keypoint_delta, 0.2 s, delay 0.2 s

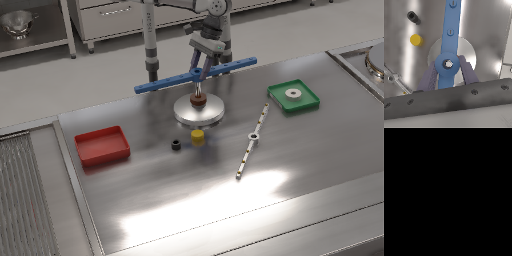R -24 1003 1633, -33 91 -26, -63 -1 77, 42. Camera 1152, -3 60 80, 100 4 0

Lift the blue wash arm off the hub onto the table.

R521463468505499504511499476
